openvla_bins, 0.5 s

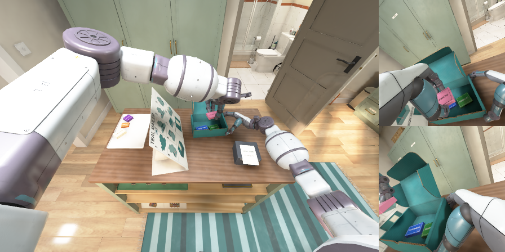R 228 -12 913, -86 39 32, -8 -72 69, 119, tips 21 -21 146, 30 143 146, 6 141 148. L 140 -74 776, -1 67 75, 32 71 -63, 40, tips 21 -26 153, 30 -86 155, 6 -86 154. Base. Head 0 47. Camera 1547, 0 -68 -73

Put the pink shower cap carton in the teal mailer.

128 128 128 128 128 128 255 128 128 128 128 128 128 128 128 128 150 137 179 128 128 128 53 128 128 128 128 128 128 128 128 128 128 128 128 128 128
